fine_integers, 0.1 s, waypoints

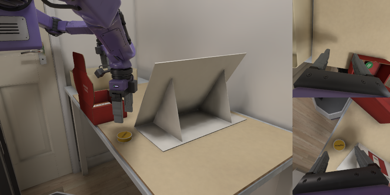R 325 -290 861, 0 1 -100, 72 69 0, 80. L 450 180 943, 9 1 -100, 2 -100 0, 70. Base. Camera 84 -839 1112, 49 81 -31, 85 -52 -2
32451,-28970,86051,-12351,-28813,-107,8007,44964,18013,94252,-31329,-233,-1371,6959,0,0,0

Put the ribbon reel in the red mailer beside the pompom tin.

32231,-29412,84196,-12012,-28998,26,8007,45071,18031,94211,-31326,-233,-1360,6959,74,0,-1
